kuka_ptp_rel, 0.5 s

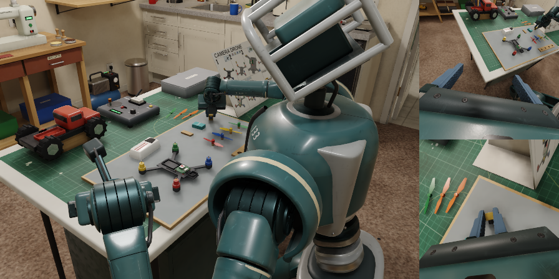R joints 58 66 -61 81 -137 77 77, 533 -568 44, 29 -51 -81, -87 -49 0, 18. L joints -8 57 58 143 -72 90 -2, 303 282 268, 59 -56 -58, -69 -72 -1, 110. Torso joints 326. Base. Camera -73 654 674, 39 -78 -48, -89 -45 1

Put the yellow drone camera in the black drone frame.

R: PTP_REL {A1 0.27, A2 4.35, A3 1.51, A4 19.29, A5 1.94, A6 8.25, A7 3.11}
R: GRIP(0.9)
L: PTP_REL {A1 0.01, A2 0.05, A3 -0.02, A4 0.02, A5 0.00, A6 -0.03, A7 0.04}
